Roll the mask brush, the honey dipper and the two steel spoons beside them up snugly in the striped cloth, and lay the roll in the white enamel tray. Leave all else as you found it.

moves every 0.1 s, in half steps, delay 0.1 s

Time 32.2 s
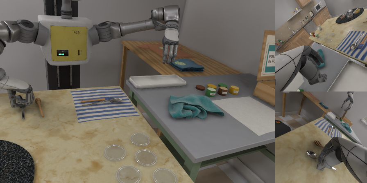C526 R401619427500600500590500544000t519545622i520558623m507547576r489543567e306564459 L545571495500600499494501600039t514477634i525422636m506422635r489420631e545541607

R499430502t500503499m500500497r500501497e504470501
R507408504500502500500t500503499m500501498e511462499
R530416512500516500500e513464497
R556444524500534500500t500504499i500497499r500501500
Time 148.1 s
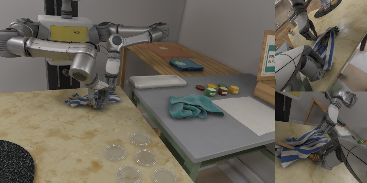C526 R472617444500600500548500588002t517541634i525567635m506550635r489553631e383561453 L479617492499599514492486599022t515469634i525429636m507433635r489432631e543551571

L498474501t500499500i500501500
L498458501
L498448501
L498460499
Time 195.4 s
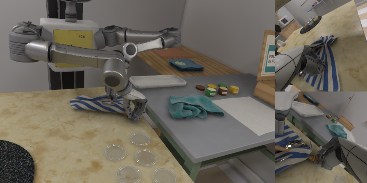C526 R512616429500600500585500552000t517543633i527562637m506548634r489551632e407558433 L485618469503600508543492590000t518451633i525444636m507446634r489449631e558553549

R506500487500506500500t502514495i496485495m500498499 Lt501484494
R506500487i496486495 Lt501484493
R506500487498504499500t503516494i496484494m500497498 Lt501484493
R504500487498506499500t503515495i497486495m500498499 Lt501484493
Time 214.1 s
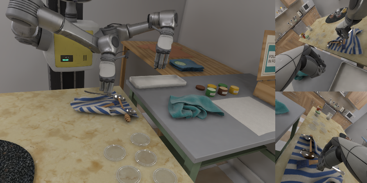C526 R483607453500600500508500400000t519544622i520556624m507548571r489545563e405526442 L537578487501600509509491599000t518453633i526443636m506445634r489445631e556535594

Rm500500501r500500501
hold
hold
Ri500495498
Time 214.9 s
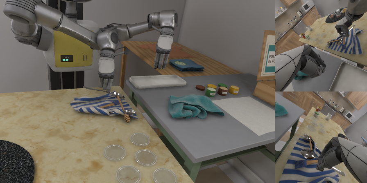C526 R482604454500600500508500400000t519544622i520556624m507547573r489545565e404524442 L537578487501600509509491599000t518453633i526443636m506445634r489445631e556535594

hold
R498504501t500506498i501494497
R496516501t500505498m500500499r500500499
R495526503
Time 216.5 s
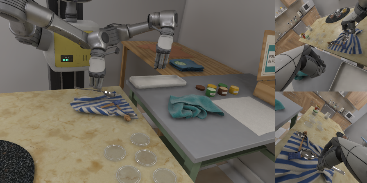C526 R472605455500600499509499400000t518544622i520556624m507548569r489546562e397523440 L537578488501600509509491599000t518454633i526443636m506445634r489445631e556535594

R403500436502478501500m500500502 Li499503499
R403502436500478500500 Lt500498500
R402502436500478500500t501507497i502493496
R402500436500478500500t501508497i502492496m500500499r500500499e351524500
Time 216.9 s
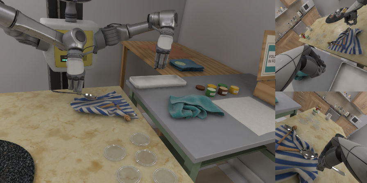C526 R453604442500600500525500403000t518544622i520556624m507548571r489546563e369525433 L537578487501600509509491599000t518454633i525444636m506445634r489445631e556535594

R402502436500478500500t501508497m500500498e351526513
R403502436500478500500t501509496i501491495r500501498e356528525
R402502436500478500500t501509496m500501498r500501498e359526538
R417510446500480500500t501509496e386524537
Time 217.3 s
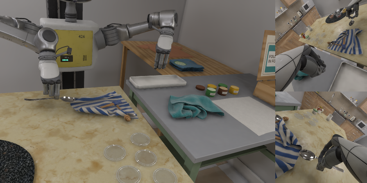C526 R431605427500600500542500409000t519544622i521556624m507548570r489546562e338530435 L537578487501600509509491599000t518453633i525443636m506445634r489445631e556535594

R446532464498488499500t501509496m500501498e435530519
R474548482498494499500t501509496e477532500
R491552495t501509496
R498540499500500500500t501509496r500500499 Lt500499499i500502499
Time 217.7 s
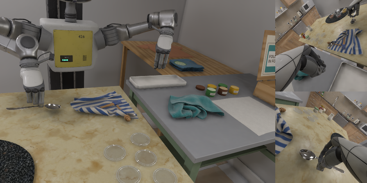C526 R421612420500600500549500413000t519544622i520556624m507549568r489546561e322536440 L537578487501600509509491599000t518453633i525443636m506445634r489445631e556535594

R499530502t501509496
R499518504t501507497i501493496
R499512504t500506498i500495497m500499502r500499502
Rm500499503r500499503
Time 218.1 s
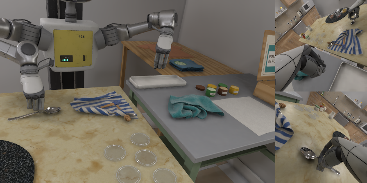C526 R421618420500600500549499413000t518543622i521556624m507549568r489546560e322540439 L537578487501600509509491599000t518454633i526443636m506445634r489445631e556535594

Rm500499504r500499503
hold
R498498501500500500500t500505498m500500502r500499502
hold
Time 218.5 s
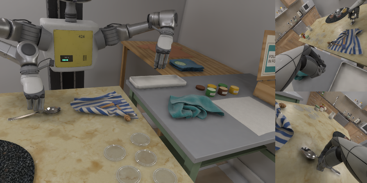C526 R421618420500600500549499413000t518543622i519557624m507548571r489545563e322540438 L537578487501600509509491599000t518454633i526443636m506445634r489445631e556535594

L498498501i499503499
Rt500506498
R499500502t500504499i501496498
R499502502t500501500i500499500 Lt500498500
Rt500499500i500501500
R499502502
Rt500499500i500501500
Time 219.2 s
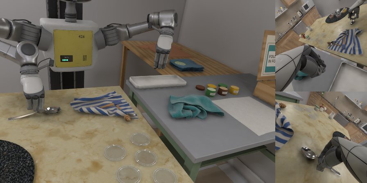C526 R421618420501600500549499413000t518543622i520557624m507548572r489544565e322540439 L537578487501600509509491599000t518454633i526444636m506445634r489445631e556535594

R499502502t500498500i500502500
Rt499496500i499504500
Rt499491500i499510500m500500502r500499502
Rt498489500i498513500r500499504
Rt498489500i498512500m500500502r500499505
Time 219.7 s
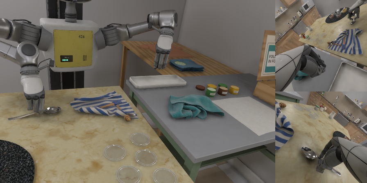C526 R421618420500600500549500413000t518539622i519561623m507548572r489544565e322540438 L537578487501600509509490599000t518453633i526443636m506445634r489445631e556535594

Rt499491500i499509500m499499506r500500504
Rt499495500
Ri500502500r500500502
Rr500500501 Li499502499
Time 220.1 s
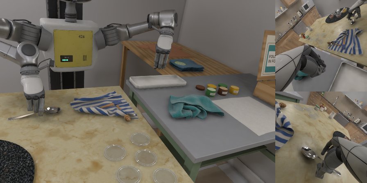C526 R421618421500600500549500413018t516527622i517575623m507547577r489543570e322540438 L537578487501600509509491599000t518453633i526443636m506445634r489445631e556535594

hold
Lt500499499
R499496502
R499494502 Li500503499
R499482502 Lt500499500
R503456505
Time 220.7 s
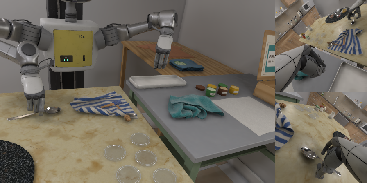C526 R421618421500600500549499413020t516526622i517576623m506547580r489543571e322540438 L537578487501600509509490599000t518454633i526443636m506445634r489445631e556535594

R512434509
R532438519499496502500
R554458529499494502500e556466486
R577478538500492500500
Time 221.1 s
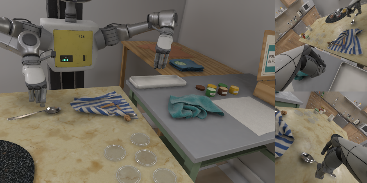C526 R424607422500600499550499413020t516526622i517576623m506547580r489543571e324535440 L536578488501600509509491599000t518454633i526443636m506445634r489445631e556535594

R589490545500492500500
R594496549500490500500
R594496549500490500500e606488475
R593496548500490500500e606488484
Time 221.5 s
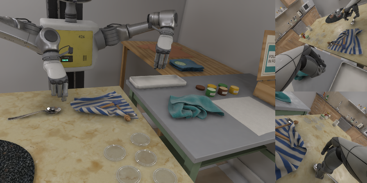C526 R442605431500600500555500417020t516526622i517576623m506547580r489543571e342531434 L537578487501600510509490599000t518454633i526443636m506445634r489445631e556535594

R593496548501490498500e605490489 Li499503499
R593496548501490498500e603496495
R593496548501490498500e603496501
R591498548501490498500
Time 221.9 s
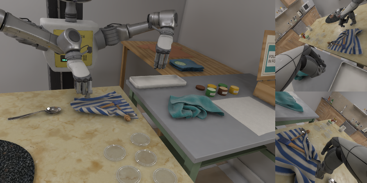C526 R459604439499600500560500420020t516526622i517576623m506547580r489543571e364528432 L537578487501600510509490599000t518454633i526443636m506445634r489445631e556535594

R585500546501490498500
R570506538
R556514530499496498500
R539522523e552516506 Lt500498499
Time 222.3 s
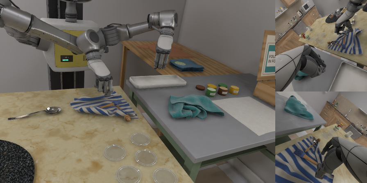C526 R479605450499600500566501424020t516526622i517576623m506547580r489543571e384529433 L537578488501600509509490599000t518454633i526443636m506445634r489445631e556535594

R526524518
R512514509
R503504503 Lt500498500
hold
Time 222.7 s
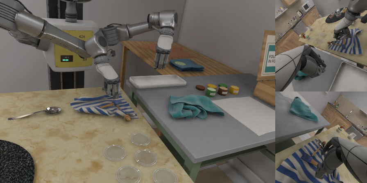C526 R486609453500600500566500425020t516526622i517576623m506547580r489543571e392531434 L537578487501600509509491599000t518453633i526443636m506445634r489445631e556535594

hold
hold
R496526499t500503500i500498500
R494550498t501505500i500495500
R494552498t501505500
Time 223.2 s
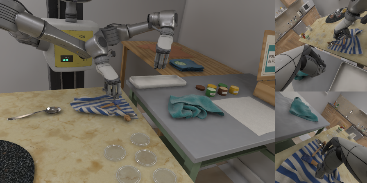C526 R486611453500600500566500425019t516526622i517576623m506547580r489543571e392533434 L537578488501600509509491599000t518453633i526443636m506445634r489445631e556535594

R496534501t501505500i501495500
R498520501t501505500i501495500
R498512501t501505500i501495500
Rt501505500i500495500
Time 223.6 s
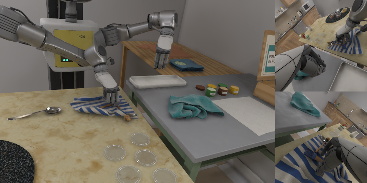C526 R486619453500600500566500425010t517532622i518570624m506547580r489543571e394539432 L537578487501600509509491599000t518453633i526443636m506445634r489445631e556535594

Rt501505500i500495500
Rt501505500i500495500
Rt501505500i501495500
Rt500502499i500498499
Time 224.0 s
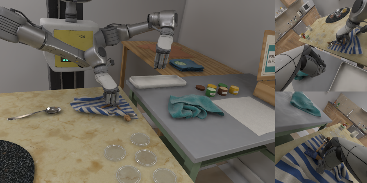C526 R486620453500600500566500425002t518538623i518565624m506547579r489543571e394540432 L537578487501600509509491599000t518453633i526443636m506445634r489445631e556535594

Rt501504498i501495497m500500499r500500499 Lt500499499
Rt501505498m500500497r500500497
Rt501506498i501495498m500500496
Rr500500497
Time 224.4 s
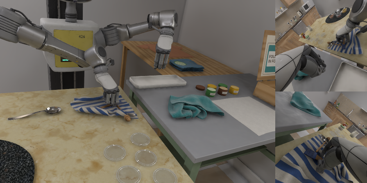C526 R486620453500600500566500425001t518538622i519564624m507547578r489543570e394540432 L537578487501600509509491599000t518453633i526443636m506445634r489445631e556535594

Rm500500497r500500497
R498490501
R496478501m500501498r500501498
R492466500e490472506
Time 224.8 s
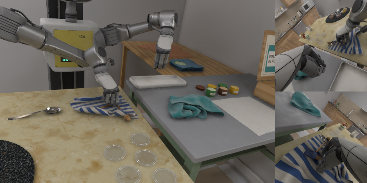C526 R486620453500600500566500425001t518538622i519564624m507547575r489543567e394539432 L537578487501600509509491599000t518454633i526443636m506445634r489445631e556535594

R487462496t501507497i501493497m500501498r500501498
R483464493
R484470491t501508497i501492496m500500497r500501497
R491482493
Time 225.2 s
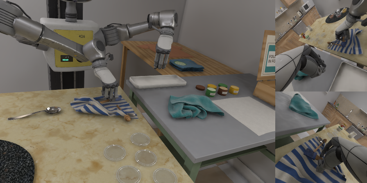C526 R484613453500600500566500425001t518539622i519564624m507548572r489545564e390534433 L537578488501600509509491599000t518454633i526443636m506445634r489445631e556535594

R496492499m500500497r500501498
hold
Rm500501498r500501498 Lt500498500
hold
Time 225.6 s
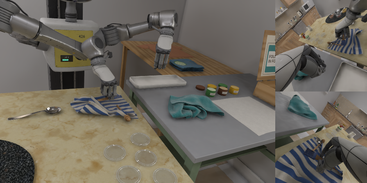C526 R483611452500600500566500425001t518539622i519564624m507548569r489546562e389532433 L537578487501600509509491599000t518454633i526443636m506445634r489445631e556535594

hold
R487494486
R478488473
R477486465
R481488462
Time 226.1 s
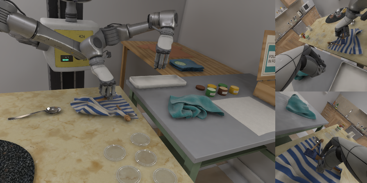C526 R481610449500600499566500425002t518539622i519564624m507549568r489546560e385532432 L537578487501600509509491599000t518453633i526443636m506445634r489445631e556535594

R489490456
R495490451e480498499
R500492448
R504494447
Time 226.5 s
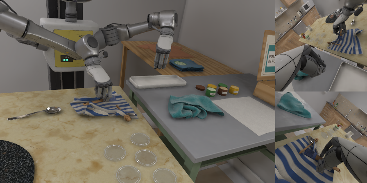C526 R479608440500600500566500425002t518539622i519564624m507549568r489546560e379532431 L537578487501600509509491599000t518453633i526443636m506445634r489445631e556535594

R506500448
R509506446
R510508447
R512508447e509512496
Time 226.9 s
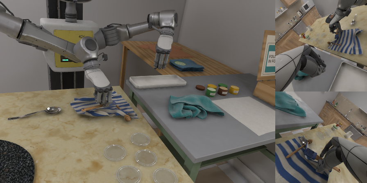C526 R480608429500600500566500425002t518539622i519564624m507549568r489546560e378534430 L537578487501600509509491599000t518453633i526443636m506445634r489445631e556535594

R514508450
R514510450
R515510452
R517508455
